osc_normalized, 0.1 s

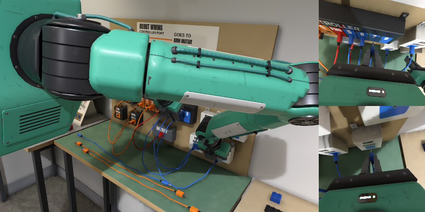R 624 -305 884, 57 0 -82, 0 -100 -1, 11. L 620 -96 997, 58 0 -81, -1 -100 -1, 11. Base. Camera -146 -589 1385, 75 57 -35, 62 -79 5

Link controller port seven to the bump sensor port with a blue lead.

[0.013, 0.001, -0.001, 0.000, 0.000, 0.000, 1.00, 0.000, 0.000, 0.000, 0.000, 0.000, 0.000, 1.00, 0.000, 0.000, 0.000]
